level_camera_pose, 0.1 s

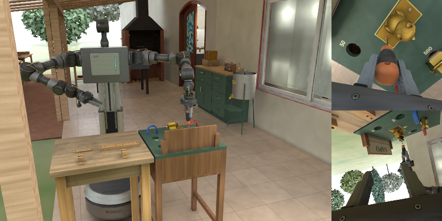R -461 475 1829, 90 42 -12, 14 0 99, 51. L 153 568 1858, 0 100 0, -67 0 74, 32. Base. Camera 747, 0 28 96, 100 1 0
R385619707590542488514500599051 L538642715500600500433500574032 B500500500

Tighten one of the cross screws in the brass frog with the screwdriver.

L538643714501600500486500599000
